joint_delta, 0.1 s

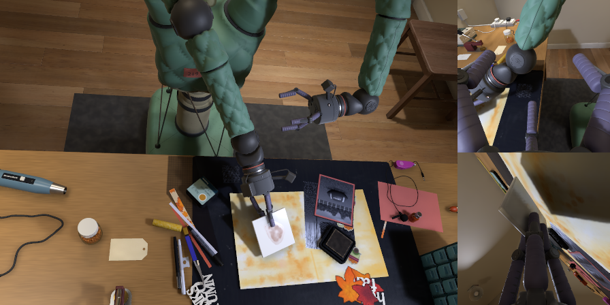R joints -22 53 47 50 20 -28 55, 722 168 56, 81 33 -48, -44 -19 -88, 11. L joints 33 25 21 99 56 79 51, 471 190 224, 16 -97 -15, -91 -21 35, 102. Torso joints 170. Camera 1033 -135 1018, -48 18 -86, 6 98 17

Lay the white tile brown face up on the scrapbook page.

R503522496484492496504489 L500500500500500501500500
